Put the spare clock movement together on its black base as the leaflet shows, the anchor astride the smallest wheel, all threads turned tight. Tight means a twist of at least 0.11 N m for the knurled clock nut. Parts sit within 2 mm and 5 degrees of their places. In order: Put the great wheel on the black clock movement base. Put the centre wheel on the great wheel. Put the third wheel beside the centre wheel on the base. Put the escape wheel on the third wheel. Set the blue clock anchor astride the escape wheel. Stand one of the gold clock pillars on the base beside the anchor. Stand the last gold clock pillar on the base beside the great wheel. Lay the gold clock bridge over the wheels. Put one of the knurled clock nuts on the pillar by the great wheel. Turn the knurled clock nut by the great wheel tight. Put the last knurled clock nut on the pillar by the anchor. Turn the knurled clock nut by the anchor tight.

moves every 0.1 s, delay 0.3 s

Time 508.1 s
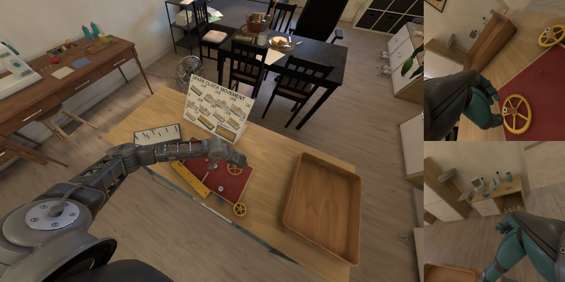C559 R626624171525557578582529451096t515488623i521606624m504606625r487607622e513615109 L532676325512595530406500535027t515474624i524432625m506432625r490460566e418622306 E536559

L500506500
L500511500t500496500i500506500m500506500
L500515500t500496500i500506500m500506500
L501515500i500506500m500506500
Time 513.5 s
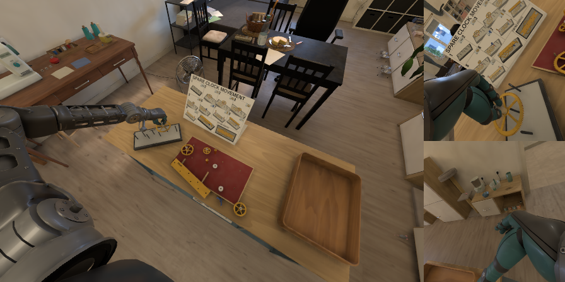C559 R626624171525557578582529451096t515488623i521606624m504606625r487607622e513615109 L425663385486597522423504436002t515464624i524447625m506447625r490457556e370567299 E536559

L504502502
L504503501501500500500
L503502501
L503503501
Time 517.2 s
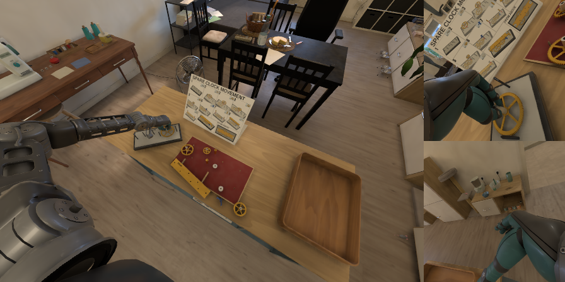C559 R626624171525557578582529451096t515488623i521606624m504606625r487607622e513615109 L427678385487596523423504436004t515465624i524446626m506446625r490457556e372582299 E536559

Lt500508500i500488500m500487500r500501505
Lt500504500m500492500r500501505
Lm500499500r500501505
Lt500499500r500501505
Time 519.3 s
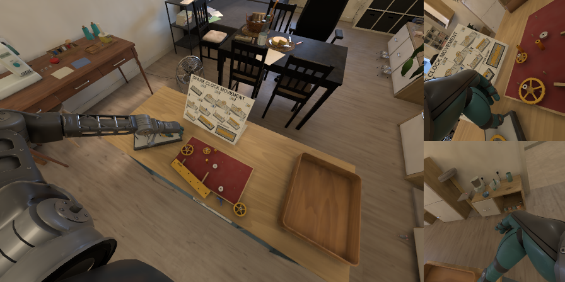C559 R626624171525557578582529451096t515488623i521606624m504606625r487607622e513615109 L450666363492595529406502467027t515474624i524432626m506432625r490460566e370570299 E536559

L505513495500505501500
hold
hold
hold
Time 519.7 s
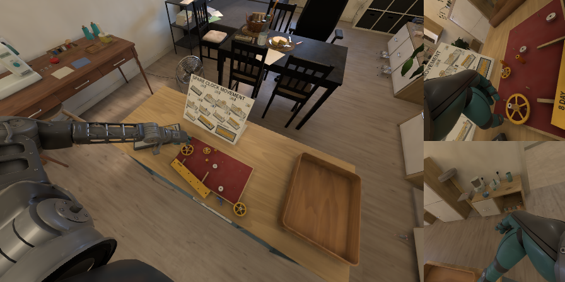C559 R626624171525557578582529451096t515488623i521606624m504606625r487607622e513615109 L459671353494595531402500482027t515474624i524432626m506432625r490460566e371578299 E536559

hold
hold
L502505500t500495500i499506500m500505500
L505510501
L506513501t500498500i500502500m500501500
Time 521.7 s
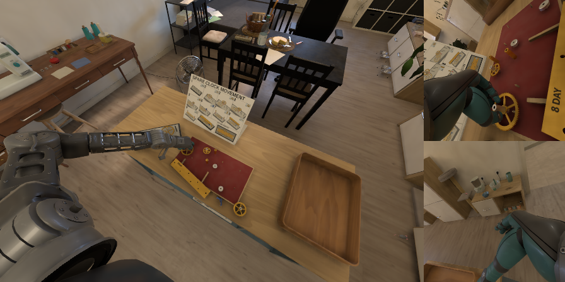C559 R626624171525557578582529451096t515488623i521606624m504606625r487607622e513615109 L462684353495595531401500483016t515469624i524437626m506438626r490460566e374591298 E536559

Lt500500499i500501500m500506500
Lt500497499i499504499m500501499
Lt501492498i499505498m500502498r500500499
Lt501487496i499507497m500503497r500500497
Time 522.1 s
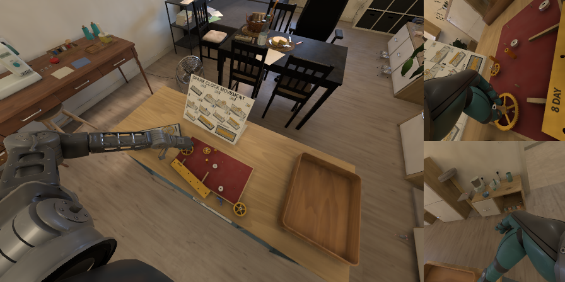C559 R626624171525557578582529451096t515488623i521606624m504606625r487607622e513615109 L462684353495595531401500483006t515465625i524444627m506444626r490460566e374591298 E536559

Li498507497
Lt502488496i498508497m500504498r500500497
Lt502489497r500500497
Li498509497r500500497
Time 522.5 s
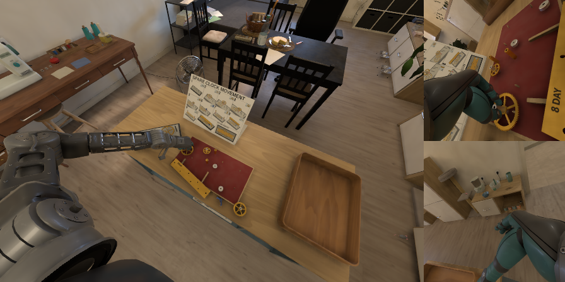C559 R626624171525557578582529451096t515488623i521606624m504606625r487607622e513615109 L462684353495595531401500483004t515464625i525445626m506446625r490460565e374591298 E536559

Lr500500497
hold
Lr500499497
L499500501
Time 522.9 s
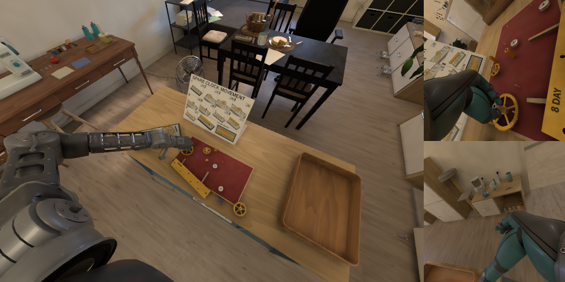C559 R626624171525557578582529451096t515488623i521606624m504606625r487607622e513615109 L462684353495595531401500483003t514463624i525444626m507446625r490459561e374591298 E536559

Li497509497r500499498
L500500501r500499498
Lt503488496
Li498510496r500499499
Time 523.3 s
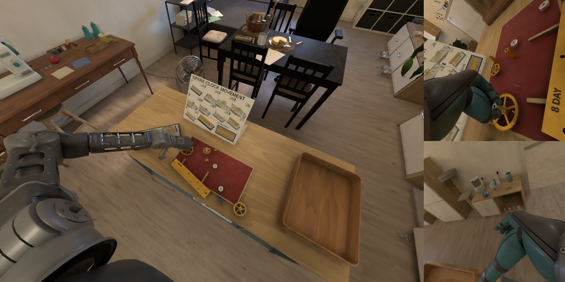C559 R626624171525557578582529451096t515488623i521606624m504606625r487607622e513615109 L462684353495595531401500483003t514463624i525444626m507446625r490459558e374591298 E536559

L500499500
L500493500
L500485501
L499474502500499500500t501488496i497508497m499505498
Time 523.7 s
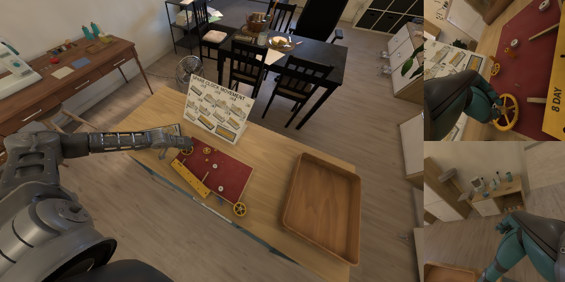C559 R626624171525557578582529451096t515488623i521606624m504606625r487607622e513615109 L462684353495595531401500483003t515463624i524444626m507446625r490457556e374591298 E536559

L496466503500496500500
L488459506499494499500
L479458511498492499500m500502499
L465466518497491499500
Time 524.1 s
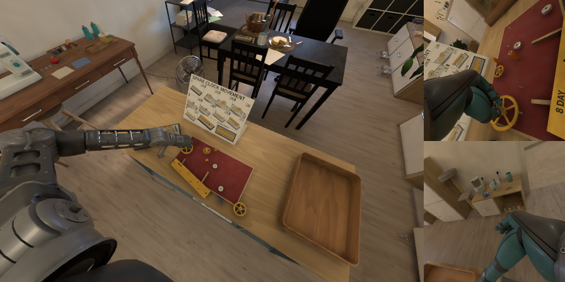C559 R626623171525557578582529451096t515488623i521606624m504606625r487607622e513615109 L462678354495595531402500482001t515462624i525445626m506447624r490457556e373586299 E536559

L456479523497491499500
L453491525498492499500e500467496
L457497524499493499500e498485495
L459500523499492498500e493498491
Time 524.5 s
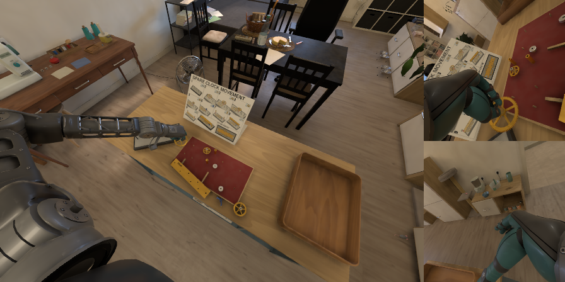C559 R626624171525557578582529451096t515488623i521606624m504606625r487607622e513615109 L454662358493596528404501472000t514461624i525444626m505449624r490457556e370566299 E536559

L458501523498492498500
L458502522498493499500t503491497m501500500
L462504520499494499500
L470508516499495499500
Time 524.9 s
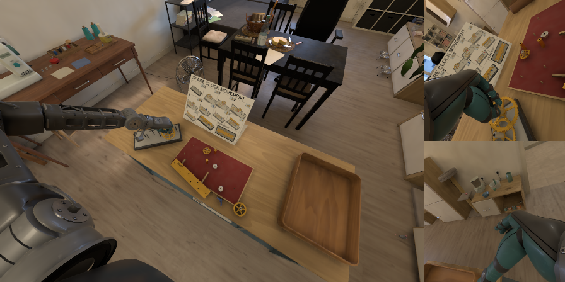C559 R626624171525557578582529451096t515488623i521606624m504606625r487607622e513615109 L435660368492596525408502462000t514461624i525444626m506449624r490457556e369558297 E536559

L481512511499496500500
L490512505500497500500
L497507501500498500500
hold
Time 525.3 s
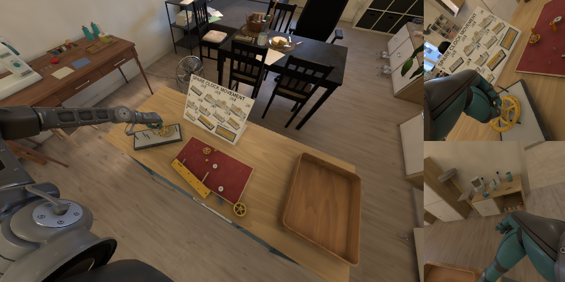C559 R626624171525557578582529451096t515488623i521606624m504606625r487607622e513615109 L420662376492597522412504453000t515461624i525444626m506449624r490457556e367561294 E536559

hold
hold
L500500500499500499500
L499500501497500498500
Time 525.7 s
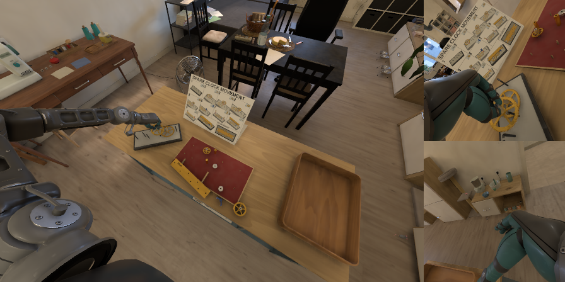C559 R626624171525557578582529451096t515488623i521606624m504606625r487607622e513615109 L417665377491597521413503451000t515461624i525444626m506449624r490457556e367563295 E536559

L499500502496500496500i497511496m500499500
L499500501495500495500
L499499501494500495500
L499500500494500495500
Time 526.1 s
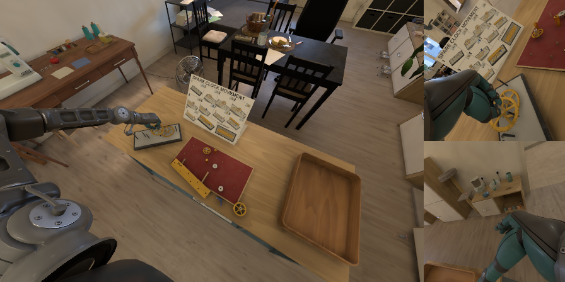C559 R626624171525557578582529451096t515488623i521606624m504606625r487607622e513615109 L417665377493598520413504451000t515461624i525444626m506449624r490457556e367564295 E536559

L498500501494499495500
L498500501495500495500
L499499501495500495500
L499500501494500495500
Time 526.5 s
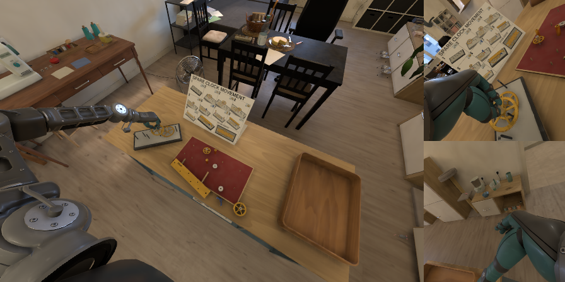C559 R626624171525557578582529451096t515488623i521606624m504606625r487607622e513615109 L417665377500599512413506450000t515460624i525444626m506449623r490457556e367566295 E536559

L499500501495500495500
L499501501
L500503500m500499501
L500503500
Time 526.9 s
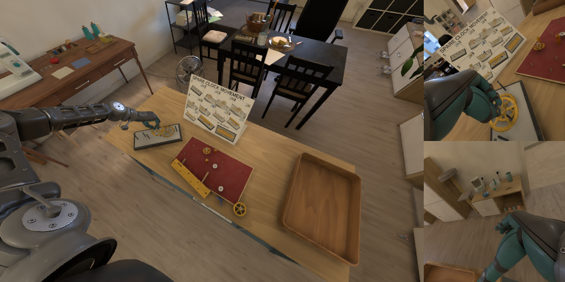C559 R626624171525557578582529451096t515488623i521606624m504606625r487607622e513615109 L417665377507600504414508449000t515460624i525444626m506449623r490457556e368568296 E536559

L500503500
L500503500
L500504500
L500504500
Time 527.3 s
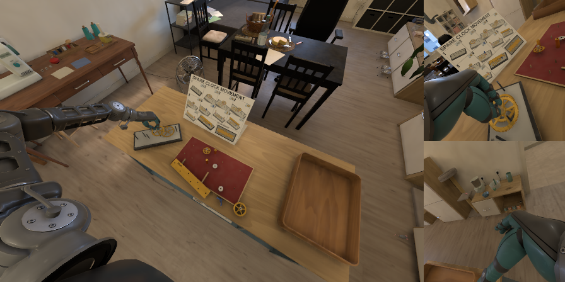C559 R626624171525557578582529451096t515488623i521606624m504606625r487607622e513615109 L417666377510600502414509449000t515460624i525444626m506449624r490457556e369569297 E536559

L500505500
L500506500
L500506500
L500506500
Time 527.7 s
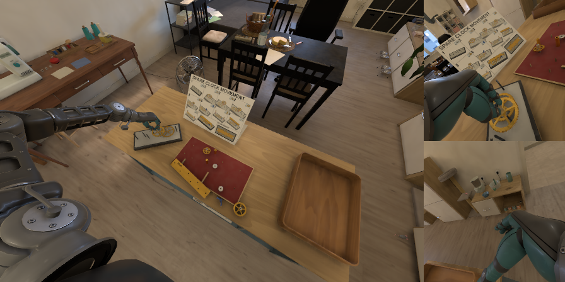C559 R626624171525557578582529451096t515488623i521606624m504606625r487607622e513615109 L416668377510600502414509449000t515460624i525444626m506449624r490457556e369570297 E536559

L500506500
L500506500
L500506500
L500506500
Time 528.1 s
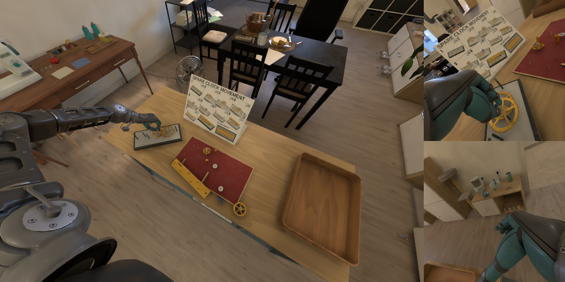C559 R626624171525557578582529451096t515488623i521606624m504606625r487607622e513615109 L416670377509600502414509449000t515460624i525444626m506449624r490457556e370572298 E536559

L500506500
L500506500
L500506500
L500506500
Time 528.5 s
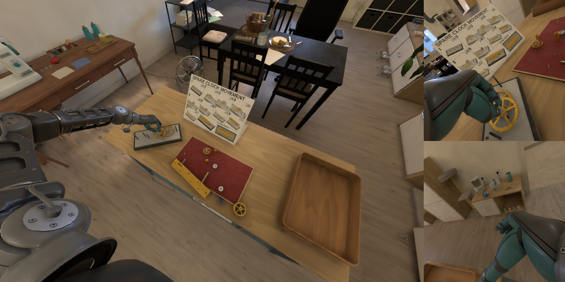C559 R626624171525557578582529451096t515488623i521606624m504606625r487607622e513615109 L416672377509600502414509449000t515460624i525444626m506449624r490457556e370573299 E536559

L501506500
L501506501
L501506501i497512496m500498501
L501506500
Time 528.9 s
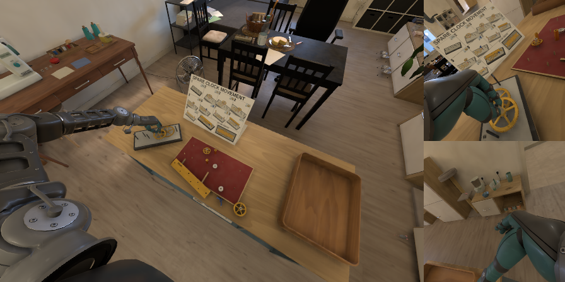C559 R626624171525557578582529451096t515488623i521606624m504606625r487607622e513615109 L416675377509600502414509449000t515460624i525444626m506449624r490457556e371575299 E536559

L500504500
hold
hold
L501501500t502494498i497507497m500499500
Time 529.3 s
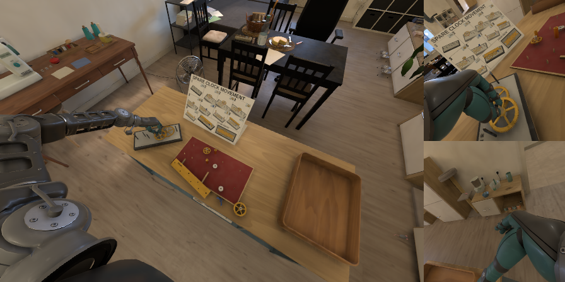C559 R626624171525557578582529451096t515488623i521606624m504606625r487607622e513615109 L416678377509600502414509449000t514461624i525445626m506448624r490457556e372576300 E536559

Lt501498499i499502499m500500501
Lt500501500i500499500m500499500
Lt500503500i500497500m500496500
Lt500505500i500494500m500493500
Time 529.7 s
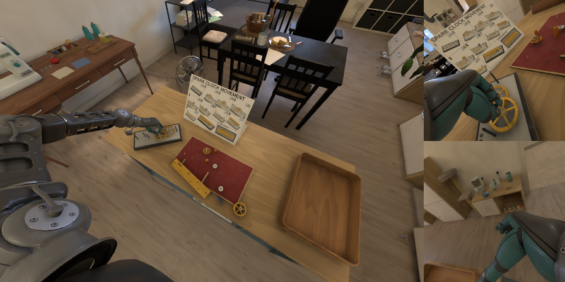C559 R626624171525557578582529451096t515488623i521606624m504606625r487607622e513615109 L416678377509600502414509449000t514461624i525445626m506448624r490457556e372576300 E536559

L500500500t501514500i500485499m500484501r500502505
Lt501512501i499488499m501483501r500501505
Lt501506500i498494499m501491501r500501506
Lt500501500i499501500r500501505
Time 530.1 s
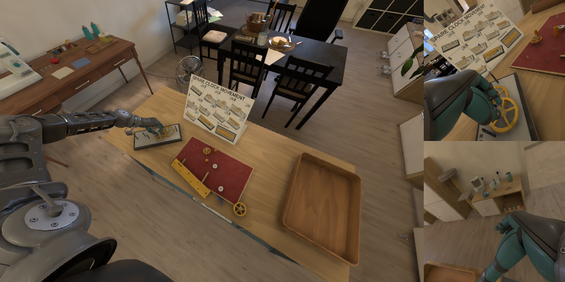C559 R626624171525557578582529451096t515488623i521606624m504606625r487607622e513615109 L416678377509600502414509449009t514466624i525440626m506443624r490457556e372577300 E536559

Lm500502500r500501505
Lm500501500
L500499500
L500496500
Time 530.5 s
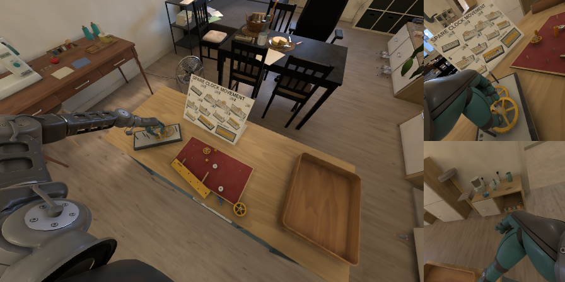C559 R626624171525557578582529451096t515488623i521606624m504606625r487607622e513615109 L416678377509600502414509449028t515474624i524431625m506431625r490459564e372576300 E536559

L500488500
L502480498
L510474491500504501500
L521473482501508501500
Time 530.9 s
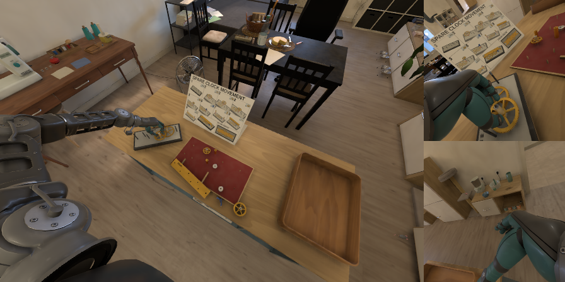C559 R626624171525557578582529451096t515488623i521606624m504606625r487607622e513615109 L416677377509600502414509449027t515475624i524432626m506432625r490460566e371576300 E536559

L532481471502512502500
L539491464503514502500
L543498460503514502500
L544499461502514501500
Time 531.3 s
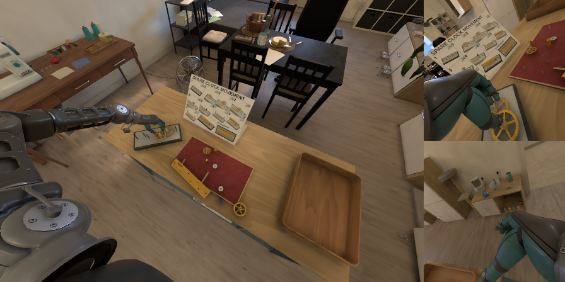C559 R626624171525557578582529451096t515488623i521606624m504606625r487607622e513615109 L422667372508600503411509456027t515475624i524432626m506432625r490460566e369569297 E536559

L544499461502514501500
L543500461503514501500
L543500460503514501500
L543500460503514501500
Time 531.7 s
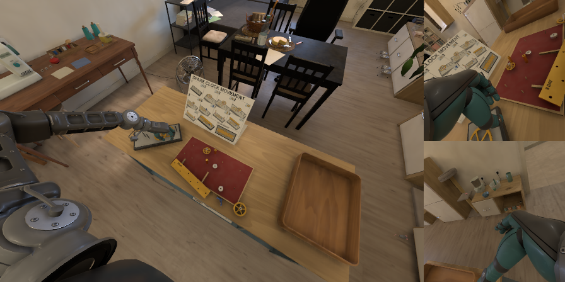C559 R626624171525557578582529451096t515488623i521606624m504606625r487607622e513615109 L439666356506600505403507475027t515475624i524432626m506432625r490460566e367566295 E536559

L544499461503514501500
L544499461504514501500
L543500461504514500500
L543500461503514500500
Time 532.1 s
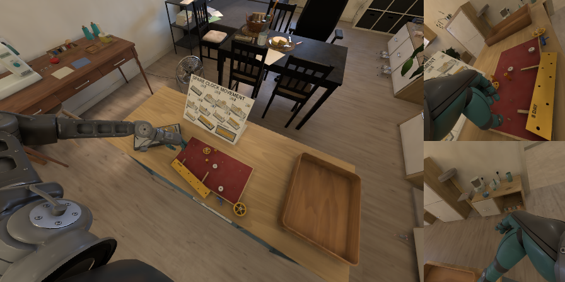C559 R626624171525557578582529451096t515488623i521606624m504606625r487607622e513615109 L457666340505599509400506495027t515475624i524432626m506432625r490460566e369568297 E536559

L542500460503514500500
L543499461504514500500
L543499461504515500500
L543499461504515500500e525534513
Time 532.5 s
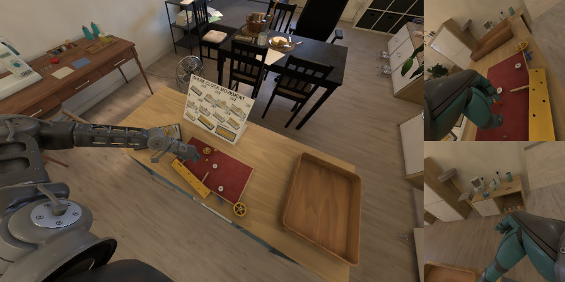C559 R626624171525557578582529451096t515488623i521606624m504606625r487607622e513615109 L475666324507599512401505515027t515475624i524432626m506432625r490460566e372576300 E536559

L543499461504514500500
L542499461503514499500
L542500460503514499500
L542500460504514499500
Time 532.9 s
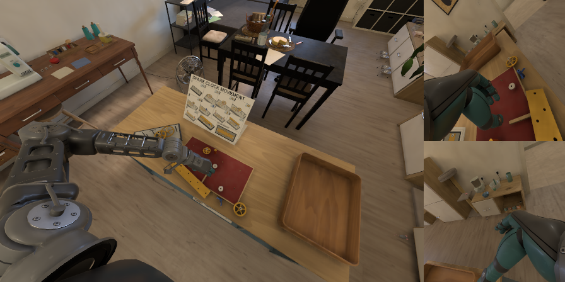C559 R626624171525557578582529451096t515488623i521606624m504606625r487607622e513615109 L493666308509598516406503535027t515475624i524432626m506432625r490460566e380590305 E536559

L543500461504514499500
L542500461503514499500
L542502461503514498500
L540506462503514498500
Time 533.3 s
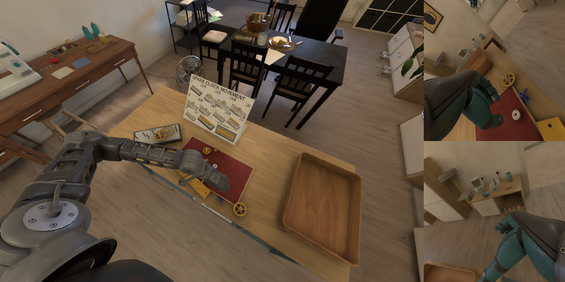C559 R626624171525557578582529451096t515488623i521606624m504606625r487607622e513615109 L510666292514597519415502553027t515475624i524432626m506432625r490460566e395605309 E536559

L535517468503513498500
L527526475503512498500
L515528485502509498500
L506524493501507499500
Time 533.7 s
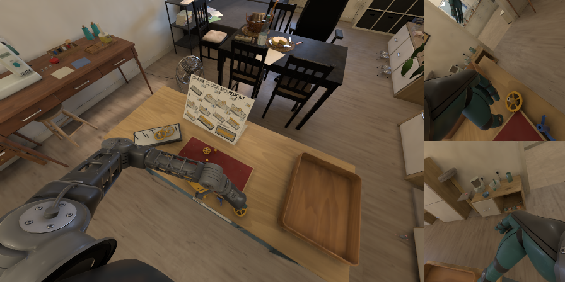C559 R626624171526557578582529451096t515488623i521606624m504606625r487607622e513615109 L528668277519596520427501569027t515475624i524432626m506432625r490460566e414617309 E536559

L501514499
hold
hold
L500501500i500502500
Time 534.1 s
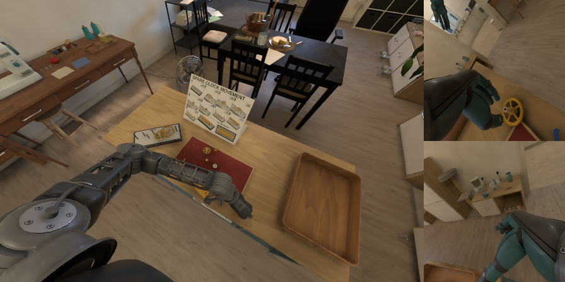C559 R626624171525557578582529451096t515488623i521606624m504606625r487607622e513615109 L533678271523595520436500577027t515475624i524432626m506432625r490460566e424622307 E536559

L500506500t500496500i500506500m500504500
L500512500
L501515499t500496500i499506500m500504500
L501515499t500497500i500506500m500504500
L500512499t500497500i500506499m500504500
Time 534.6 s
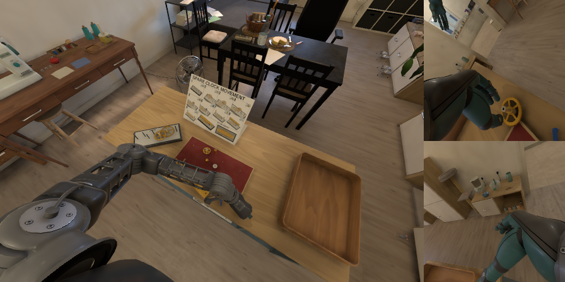C559 R626624171525557578582529451096t515488623i521606624m504606625r487607622e513615109 L534679271524595520436500577025t515474624i524434626m506433625r490460566e424623306 E536559

L499509500t500497500i500506499m500505500
Lt500496500i500505500m500505500
Lt500496500m500505500
Lt500496500i500504500m500505500
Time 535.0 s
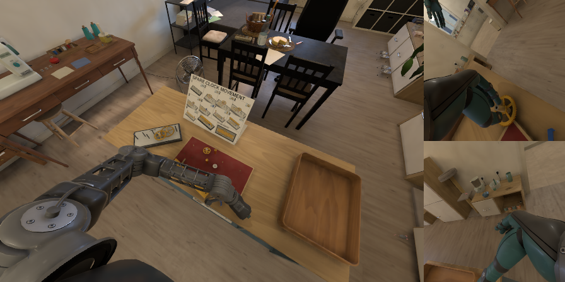C559 R626623171525557578582529451096t515488623i521606624m504606625r487607622e513615109 L534685271523595520436500577013t515469624i524442625m506438625r490460566e424624305 E536559

Lt501500500i499501500m500501500
Lt501496499i499502499m500502499r500500499
Lt501491497i499504498m499503498r500500497
Lt501488496i499505498m499504497
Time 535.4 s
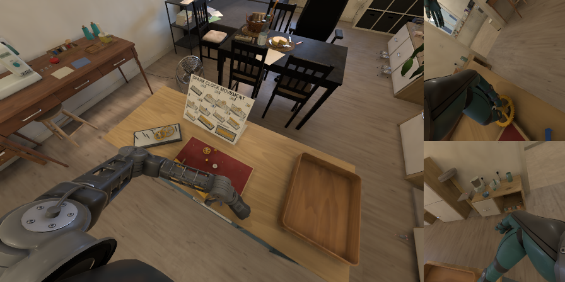C559 R626624171525557578582529451096t515488623i521606624m504606625r487607622e513615109 L534686271524595520436500577005t515466624i524447626m507443626r490460566e424625305 E536559

Lt500493498i499503499m500503498r500500497
Lm500505498r500500497
Lt499495499
Lr500500497
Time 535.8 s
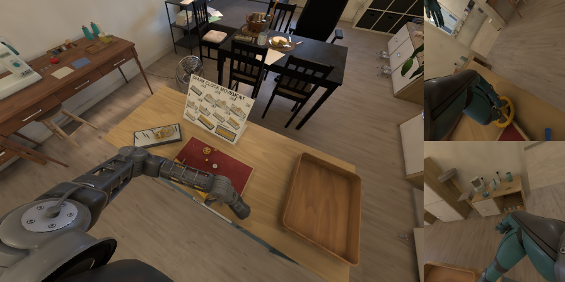C559 R626624171525557578582529451096t515488623i521606624m504606625r487607622e513615109 L534686271523595520436500577002t516464624i524449625m506443625r490460563e424625305 E536559

hold
Lr500499497
hold
hold
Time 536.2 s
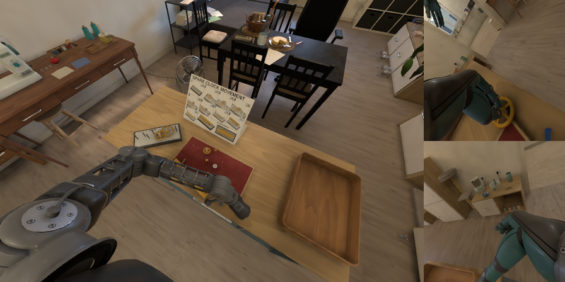C559 R626624171525557578582529451096t515488623i521606624m504606625r487607622e513615109 L534686271523595520436500577002t515464624i523449625m506444625r490459560e424625305 E536559

L500500499t499494498r500499499
hold
hold
hold
L500493500
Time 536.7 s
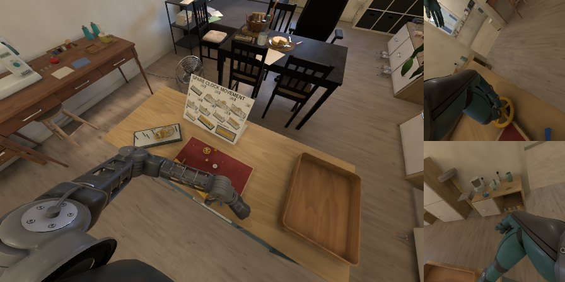C559 R626624171525557578582529451096t515488623i521606624m504606625r487607622e513615109 L534686271523595520436500577002t515464624i523449625m506443625r490458557e424625305 E536559

L500485500e500493506
L500474501500498500500t499493498r500499499
L498466503500496500500
L494458506499493500500m500506497
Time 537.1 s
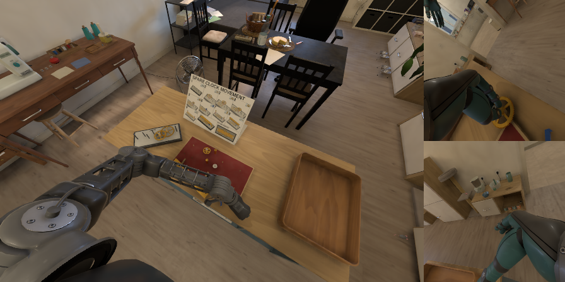C559 R626624171525557578582529451096t515488623i521606624m504606625r487607622e513615109 L534686271523595520436500577002t515464624i523449625m506443625r490458557e424625305 E536559

L487455512499490501500t499492497
L476460521499489501500t499491497i500503499m500507497
L466470529499489501500
L459485534498489501500
